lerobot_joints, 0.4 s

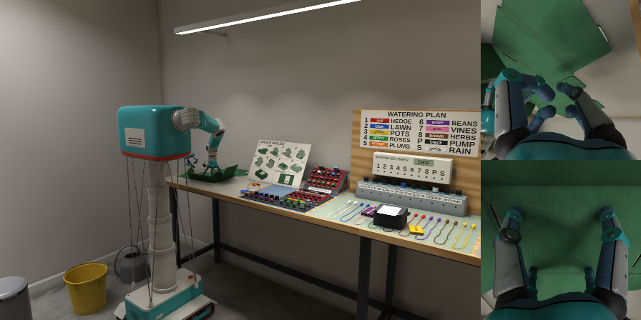R joints 81 2 -113 48 106 -54 10, 472 -1 862, 0 0 -100, 65 76 0, 126, tips 0 -73 123, 73 0 123, 0 73 123, -73 0 123. L joints 34 39 -37 85 -115 72 127, 495 220 909, 14 -38 -92, -6 92 -39, 6, tips 0 0 123, 19 0 91, 0 -20 91, -19 0 91. Torso joints 590. Base. Camera -1204 -1672 1454, 75 63 -20, 64 -77 -2
{"right_j1.pos": 81.1, "right_j2.pos": 1.9, "right_j3.pos": -112.7, "right_j4.pos": 48.2, "right_j5.pos": 106.3, "right_j6.pos": -54.0, "right_j7.pos": 10.0, "right_grip.pos": 100, "right_thumb_x.pos": 0.0, "right_thumb_y.pos": -73.2, "right_thumb_z.pos": 122.8, "right_index_x.pos": 73.4, "right_index_y.pos": 0.0, "right_index_z.pos": 122.6, "right_middle_x.pos": 0.0, "right_middle_y.pos": 73.1, "right_middle_z.pos": 122.9, "right_ring_x.pos": -73.0, "right_ring_y.pos": 0.0, "right_ring_z.pos": 123.2, "left_j1.pos": 33.9, "left_j2.pos": 38.6, "left_j3.pos": -37.3, "left_j4.pos": 84.7, "left_j5.pos": -115.2, "left_j6.pos": 72.1, "left_j7.pos": 126.9, "left_grip.pos": 5, "left_thumb_x.pos": 0.0, "left_thumb_y.pos": 0.2, "left_thumb_z.pos": 123.3, "left_index_x.pos": 19.4, "left_index_y.pos": 0.0, "left_index_z.pos": 90.8, "left_middle_x.pos": 0.0, "left_middle_y.pos": -19.6, "left_middle_z.pos": 90.8, "left_ring_x.pos": -19.3, "left_ring_y.pos": 0.0, "left_ring_z.pos": 91.3, "t1.pos": 589.5, "forward.pos": 0.0, "left.pos": 0.0, "turn_left.pos": 0.0}

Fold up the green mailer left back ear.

{"right_j1.pos": 79.1, "right_j2.pos": 0.5, "right_j3.pos": -113.1, "right_j4.pos": 45.3, "right_j5.pos": 106.1, "right_j6.pos": -53.5, "right_j7.pos": 8.7, "right_grip.pos": 93, "right_thumb_x.pos": 0.0, "right_thumb_y.pos": -62.0, "right_thumb_z.pos": 126.3, "right_index_x.pos": 65.4, "right_index_y.pos": 0.0, "right_index_z.pos": 126.6, "right_middle_x.pos": 0.0, "right_middle_y.pos": 71.0, "right_middle_z.pos": 123.9, "right_ring_x.pos": -69.6, "right_ring_y.pos": 0.0, "right_ring_z.pos": 124.5, "left_j1.pos": 38.6, "left_j2.pos": 33.4, "left_j3.pos": -38.1, "left_j4.pos": 68.5, "left_j5.pos": -116.2, "left_j6.pos": 67.4, "left_j7.pos": 121.8, "left_grip.pos": 5, "left_thumb_x.pos": 0.0, "left_thumb_y.pos": 0.2, "left_thumb_z.pos": 123.3, "left_index_x.pos": 19.3, "left_index_y.pos": 0.0, "left_index_z.pos": 90.6, "left_middle_x.pos": 0.0, "left_middle_y.pos": -19.7, "left_middle_z.pos": 90.5, "left_ring_x.pos": -19.4, "left_ring_y.pos": 0.0, "left_ring_z.pos": 91.6, "t1.pos": 588.8, "forward.pos": 0.0, "left.pos": 0.0, "turn_left.pos": 0.0}
